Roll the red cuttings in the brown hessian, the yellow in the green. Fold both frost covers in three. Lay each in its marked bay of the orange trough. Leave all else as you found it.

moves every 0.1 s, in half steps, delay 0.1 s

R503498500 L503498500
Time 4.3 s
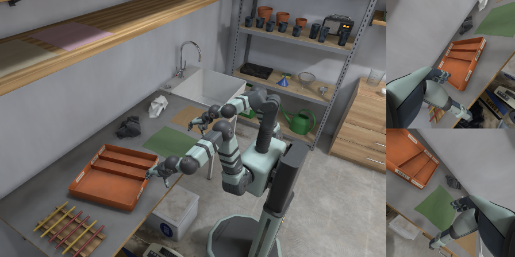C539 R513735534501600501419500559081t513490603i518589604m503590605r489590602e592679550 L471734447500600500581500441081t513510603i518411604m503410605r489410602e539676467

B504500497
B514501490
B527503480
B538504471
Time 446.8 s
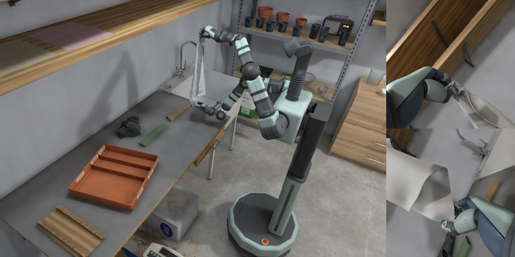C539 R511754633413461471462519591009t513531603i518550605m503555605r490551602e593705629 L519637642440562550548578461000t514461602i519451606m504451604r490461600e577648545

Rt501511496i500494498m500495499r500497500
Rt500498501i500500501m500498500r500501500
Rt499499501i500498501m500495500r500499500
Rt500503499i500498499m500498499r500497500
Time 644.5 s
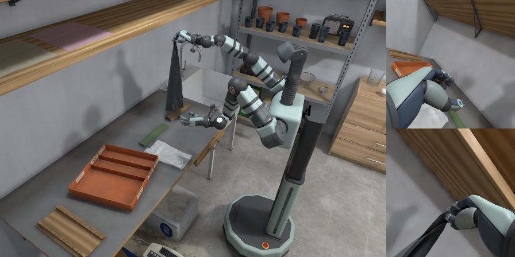C539 R478651643431562536444422528000t515544600i518549606m504543604r490541603e592664626 L497718554437510577577500564044t512489605i518432605m504432606r489432602e560657529

R509498492493506507500
R512498486489508508500
R513500485486512511500m500493496
R514500480484514512500
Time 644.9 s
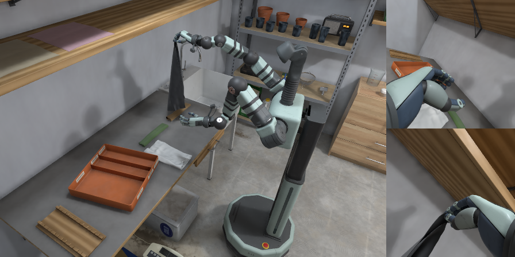C539 R480651641429561536452421538000t515544600i518549606m504543604r490541603e593664626 L497718554437510577577500564044t512489605i518432605m504432606r489432602e560657529

R514502480483514514500
R514500480483514514500
R514500480483514514500
R514500480484514512500m500493496
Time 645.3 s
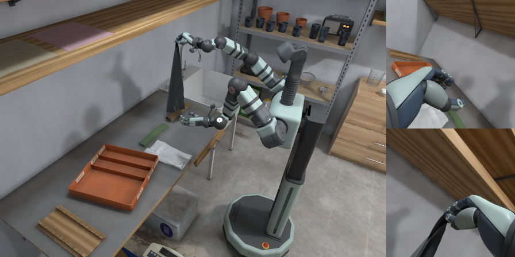C539 R482651638427558536463422551000t515544600i518549606m504543604r490541603e592664625 L497718554437510577577500564044t512489605i518432605m504432606r489432602e560657529

R514500480483514511500
R516500482481516512500
R514500480483516514500
R513500482483514514500
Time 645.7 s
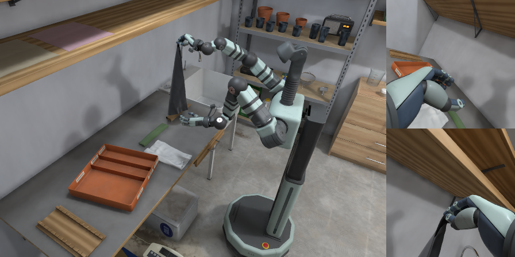C539 R485651634425555537479427565000t514544600i518549606m504542604r490541603e589664619 L497718554437510577577500564044t512489605i518432605m504432606r489432602e560657529

R513500482484514512500
R516500482484514512500
R516500482483514514500
R514500480483514514500
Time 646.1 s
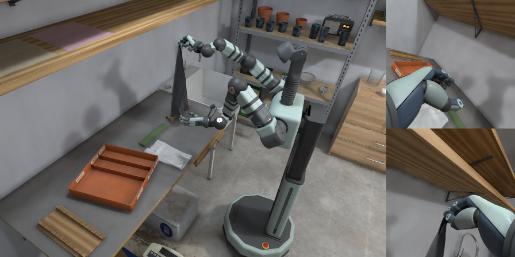C539 R487651630424552538493435575000t515544600i518549606m504542604r490541603e586665613 L497718554437510577577500564044t512489605i518432605m504432606r489432602e560657529

R514500480483514514500e485508467
R516500482483514514500e488506467
R514502483481516512500e491504462
R514500483481516512500e492502457
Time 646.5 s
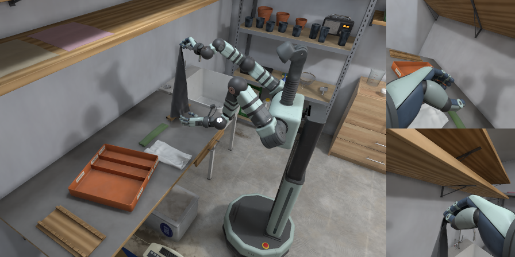C539 R489651627422550539506444582000t514544600i519549606m504542604r490541603e585665608 L497718554437510577577500564044t512489605i518432605m504432606r489432602e560657529

R516500482484514512500e494502459
R516500482486514514500
R514500483484512512500
R513500487487510510500
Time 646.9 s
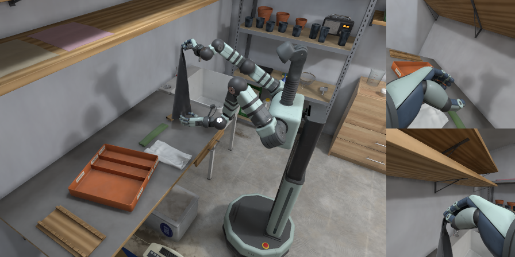C539 R492651623422547542521457588000t514545600i519549606m504543604r490541603e584665598 L497718553437510577577500564044t512489605i518432605m504432606r489432602e560657529

R510500490490508507500
hold
hold
hold
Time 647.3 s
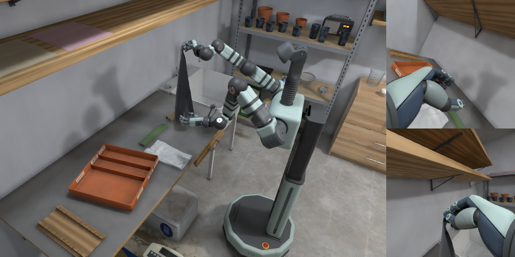C539 R492651621422547542525462589000t514545600i519549606m504543604r490541603e584665594 L497718553437510577577500564044t512489605i518432605m504432606r489432602e560657529

hold
hold
R507500502
R508500503
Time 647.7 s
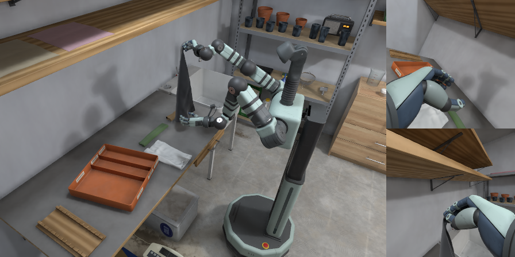C539 R492651621422546542525462589000t514545600i519549606m503543604r490541603e584665594 L497718553437510577577500564044t512489605i518432605m504432606r489432602e560657529

hold
hold
hold
hold
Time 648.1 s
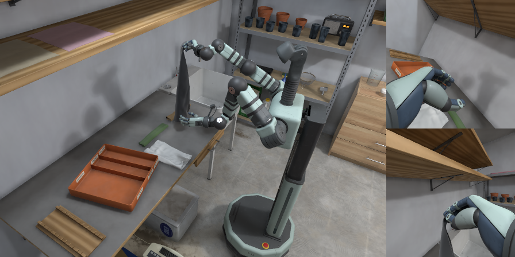C539 R493651622422546542525462589000t514545600i519549606m503543604r490541603e584665595 L497718554437510577577500564044t512489605i518432605m504432606r489432602e560657529

hold
Ri498477489
hold
Ri498477489
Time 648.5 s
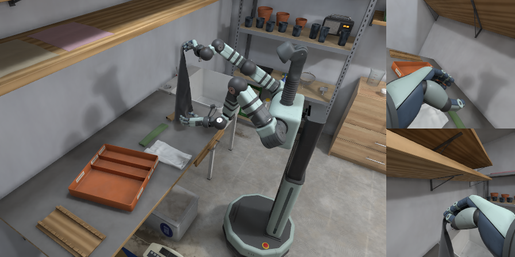C539 R493651622422546542525462589000t514545600i518549606m504543604r490541603e584665595 L497718553437510577577500564044t512489605i518432605m504432606r489432602e560657529

Rr500499500
hold
hold
hold
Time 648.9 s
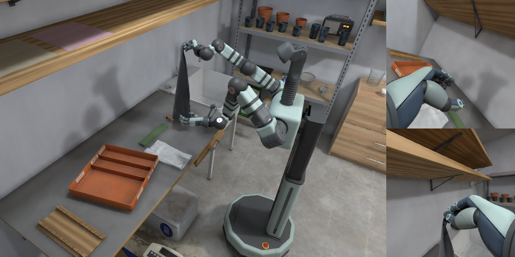C539 R493651622422546542525462589000t514545600i518549606m503543604r490540603e584665595 L497718553437510577577500564044t512489605i518432605m504432606r489432602e560657529

hold
hold
hold
hold
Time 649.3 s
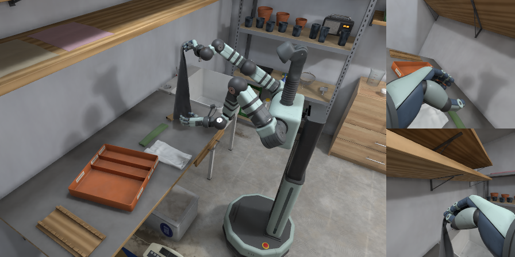C539 R493651622422546542525462589000t514545600i518549606m503543604r490540603e584665595 L497718553437510577577500564044t512489605i518432605m504432606r489432602e560657529

hold
hold
hold
hold
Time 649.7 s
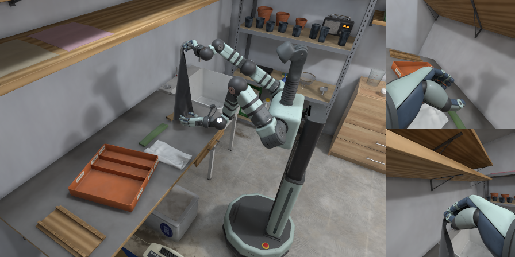C539 R493651622422546542525462589000t514545600i518549606m503543604r490540603e584665595 L497718553437510577577500564044t512489605i518432605m504432606r489432602e560657529

hold
hold
hold
hold
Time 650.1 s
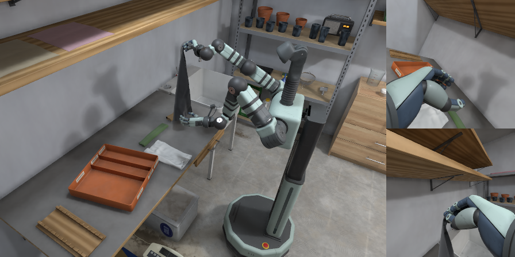C539 R493651622422546542525462589000t514545600i518549606m503543604r490540603e584665595 L497718553437510577577500564044t512489605i518432605m504432606r489432602e560657529

hold
hold
hold
hold
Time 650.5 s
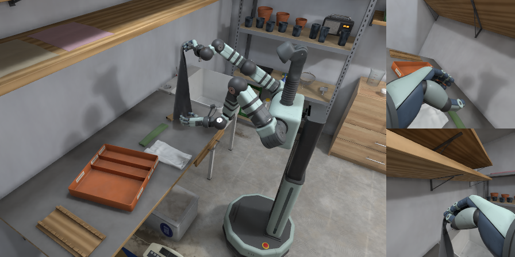C539 R493651622422546542525462589000t514545600i518549606m503543604r490540603e584665595 L497718553437510577577500564044t512489605i518432605m504432606r489432602e560657529

hold
hold
hold
hold
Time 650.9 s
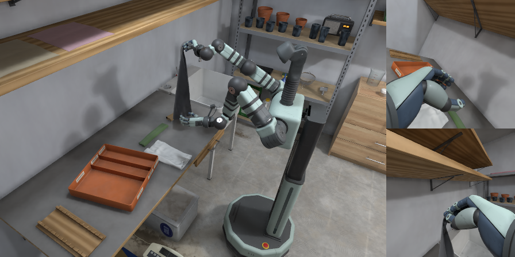C539 R493651622422546542525462589000t514545600i518549606m503543604r490540603e584665595 L497718553437510577577500564044t512489605i518432605m504432606r489432602e560657529

hold
hold
hold
hold
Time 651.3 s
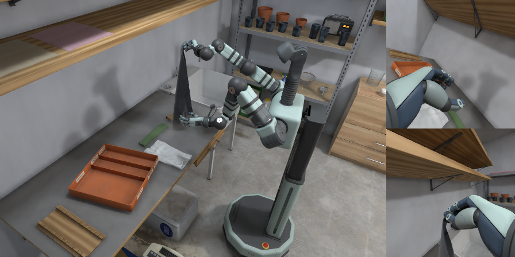C539 R493651622422546542525462589000t514545600i518549606m503543604r490540603e584665595 L497718553437510577577500564044t512489605i518432605m504432606r489432602e560657529

hold
hold
hold
hold
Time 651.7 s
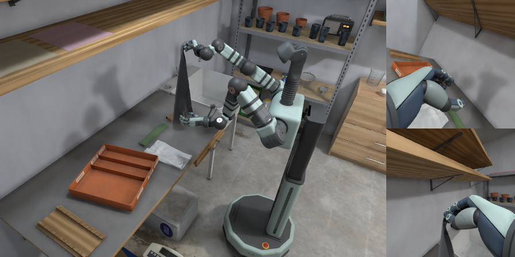C539 R493651622422546542525462589000t514545600i518549606m503543604r490540603e584665595 L497718553437510577577500564044t512489605i518432605m504432606r489432602e560657529

hold
hold
hold
hold
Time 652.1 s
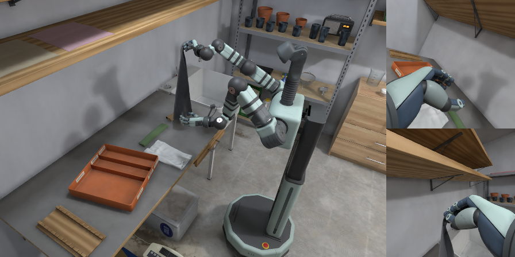C539 R493651622422546542525462589000t514545600i518549606m503543604r490540603e584665595 L497718553437510577577500564044t512489605i518432605m504432606r489432602e560657529

hold
hold
hold
hold
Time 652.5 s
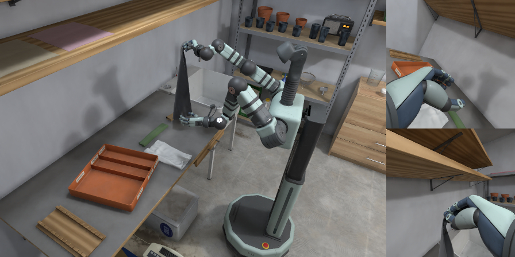C539 R493651622422546542525462589000t514545600i518549606m503543604r490540603e584665595 L497718553437510577577500564044t512489605i518432605m504432606r489432602e560657529

hold
hold
hold
hold
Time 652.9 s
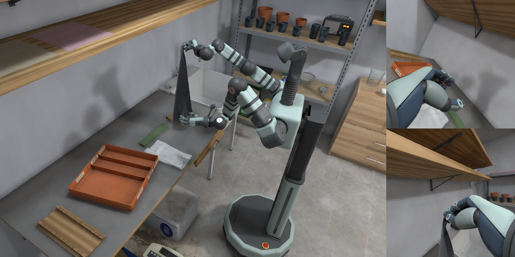C539 R493651622422546542525462589000t514545600i518549606m503543604r490540603e584665595 L497718553437510577577500564044t512489605i518432605m504432606r489432602e560657529

hold
hold
hold
hold
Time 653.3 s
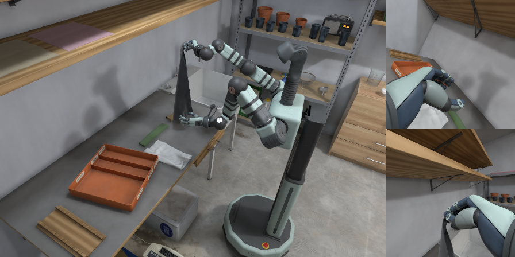C539 R493651622422546542525462589000t514545600i518549606m503543604r490540603e584665595 L497718553437510577577500564044t512489605i518432605m504432606r489432602e560657529

hold
hold
hold
hold
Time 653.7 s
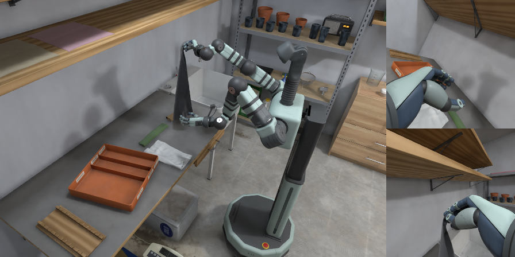C539 R493651622422546542525462589000t514545600i518549606m503543604r490540603e584665595 L497718553437510577577500564044t512489605i518432605m504432606r489432602e560657529

hold
hold
hold
hold
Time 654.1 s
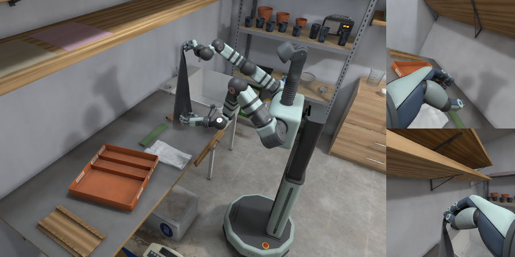C539 R493651622422546542525462589000t514545600i518549606m503543604r490540603e584665595 L497718553437510577577500564044t512489605i518432605m504432606r489432602e560657529

hold
hold
hold
hold
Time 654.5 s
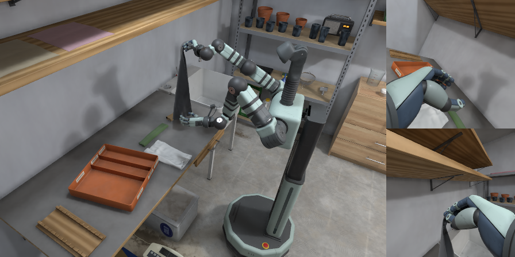C539 R493651622422546542525462589000t514545600i518549606m503543604r490540603e584665595 L497718553437510577577500564044t512489605i518432605m504432606r489432602e560657529

hold
hold
hold
hold
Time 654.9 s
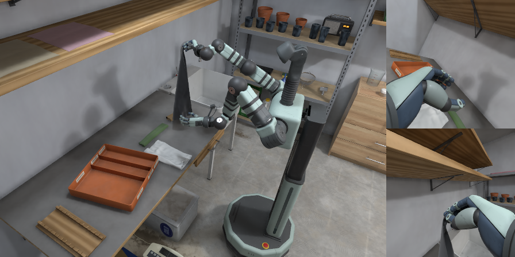C539 R493651622422546542525462589000t514545600i518549606m503543604r490540603e584665595 L497718553437510577577500564044t512489605i518432605m504432606r489432602e560657529

hold
hold
hold
hold
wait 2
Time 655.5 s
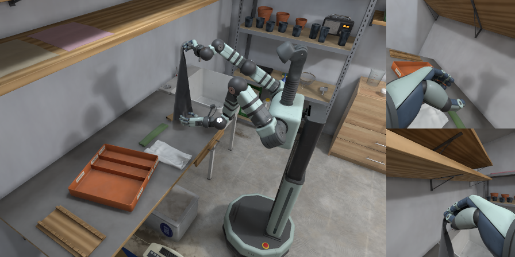C539 R493651622422546542525462589000t514545600i518549606m503543604r490540603e584665595 L497718553437510577577500564044t512489605i518432605m504432606r489432602e560657529

L506504506500502500500
L510516516497506497500
L514530531497510494500
L520544547496514493500e477520502
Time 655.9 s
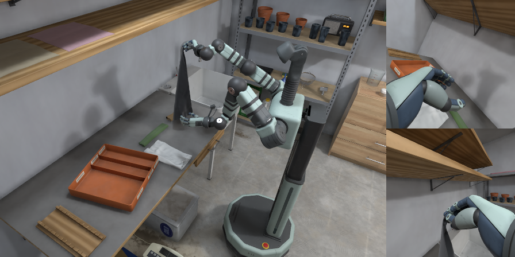C539 R493651622422546542525462589000t514545600i518549606m503543604r490540603e584665595 L498721557440512579580499561044t512489605i518432605m504432606r489432602e559659530

L529554561494520491500e473528501
L536562571496524490500e470532501
L544566583497526491500e469538505
L555564591499528493500e469546505
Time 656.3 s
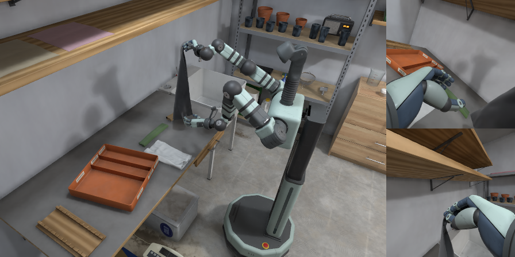C539 R493651622422547542525462589000t514545600i518549606m503543604r490540603e584665595 L503733571453518586587495549044t512489605i518432605m504432606r489432602e555664530

L564560597501530496500e467550504
L568550599504528499500e469554505
L572538597507524502500e472560508
R506500500 L571526593510520504500e474564508
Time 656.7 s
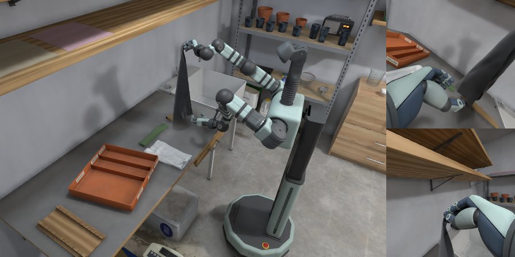C539 R493651622422546542525462589000t514545600i518549606m503543604r490540603e584665595 L515745592472518594595493530044t512489605i518432605m504432606r489432602e547676531

L564514586513512507500e483566508
L551502576514504509500e486566511
L536494563513496510500e489564508
L520490550510488510500e493564504
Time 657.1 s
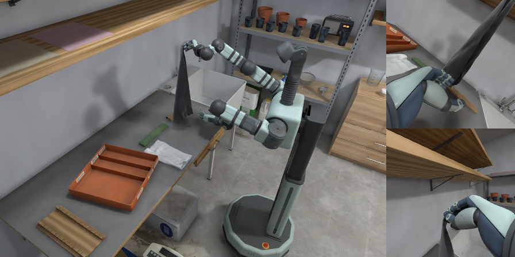C539 R493651622422547542525462589000t514545600i518549606m503543604r490540603e584665595 L527748610477509597597496524044t512489605i518432605m504432606r489432602e541692531

L504490535507480507500e491566503
L490492518503472506500e494568497
L479498504497468503500e497566494
L470506492493466498500e500562492
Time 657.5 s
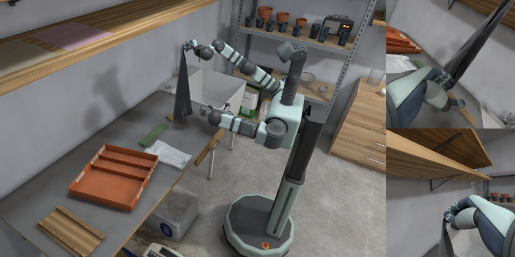C539 R493651622422547542525462589000t514545600i518549606m503543604r490540603e584665595 L524746616457504590590499543044t512489605i518432605m504432606r489432602e539711530

L468514484490466496500e503558492
L468518478487466493500e504554493
L469522474486470491500e506550492
L474524473487474490500e506540492
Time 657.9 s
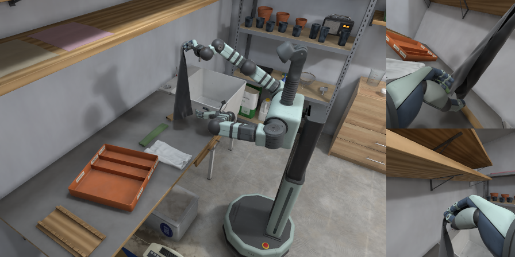C539 R493651622422546542525462589000t514545600i518549606m503543604r490540603e584665595 L517750612439513578579499562044t512489605i518432605m504432606r489432602e540720529

L479522473489478491500
L485518479490484493500
L490514484493488493500
L497508491496494496500
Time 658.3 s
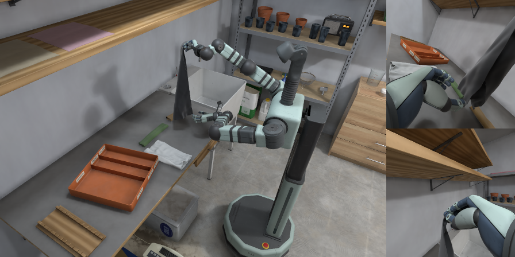C539 R493651622422546542525462589000t514545600i518549606m503543604r490540603e584665595 L512756607429524566568500574044t512489605i518432605m504432606r489432602e541728527

hold
L501498499
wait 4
L504498501
L504496501
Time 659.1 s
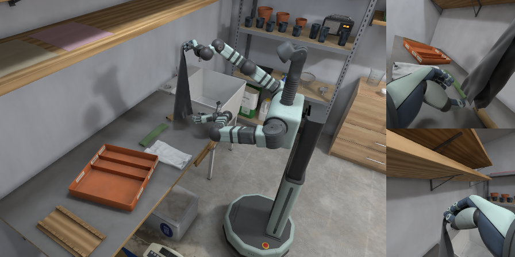C539 R493651622422546542525462589000t514545600i518549606m503543604r490540603e584665595 L512756606428525565567500574044t512489605i518432605m504432606r489432602e541729527

hold
hold
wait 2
L499500504
L496502510t501499500i500501500m500501500r501501500
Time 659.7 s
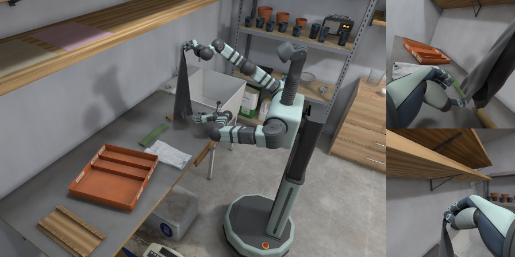C539 R493651622422546542525462589000t514545600i518549606m503543604r490540603e584665595 L512756607428525565567500574044t512489605i518432605m504432606r489432602e542729527

L491502514
L488502517
L486504520500498500500
L484504518
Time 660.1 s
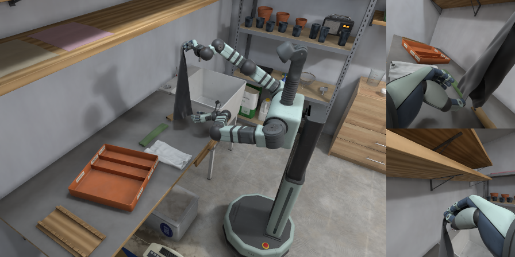C539 R493651622422546542525462589000t514545600i518549606m503543604r490540603e584665595 L509757610428525565567500574043t513489605i518433605m504433606r490432602e543729530

L481504518
L480504517
L481504515
L484504512
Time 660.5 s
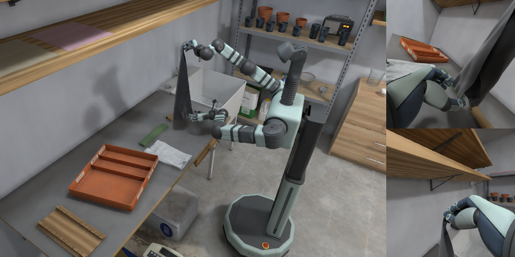C539 R493651622422546542525462589000t514545600i518549606m503543604r490540603e584665595 L505758614428525564567500575043t513489605i518433605m504433606r490432602e545730533

L489502511
L491500508
L496500504
hold
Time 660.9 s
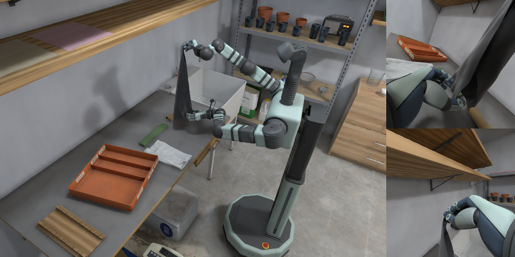C539 R493651622422546542525462589000t514545600i518549606m503543604r490540603e584665595 L502759616428525565567500575043t513489605i518433605m504433606r490432602e546730535

hold
Lt500498500i500502500m500502500r500502500
L500498497t500497500r500503500
Lt500488498i500507499m500504499
Lt500499500i500501500m500501500
Lt500492499i500505499m500504499r500503500
